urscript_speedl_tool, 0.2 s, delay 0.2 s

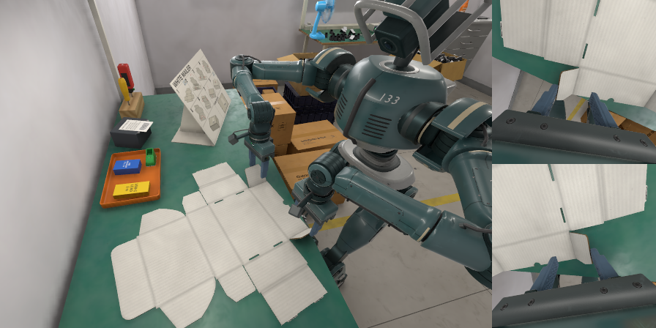R 59 556 609, 3 100 -5, -50 6 87, 62. L 182 555 395, -1 100 6, -51 -6 86, 60. Base. Camera 632, 2 66 75, 100 -3 0

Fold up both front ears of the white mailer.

speedl(in_tool([0.000, -0.010, 0.010, 0.23, 0.00, 0.01]), a=5) # right
rq_move(147) # right
speedl(in_tool([-0.001, 0.010, 0.014, -0.23, 0.01, -0.01]), a=5) # left
rq_move(146) # left
set_base([0.000, 0.000, 0.00])
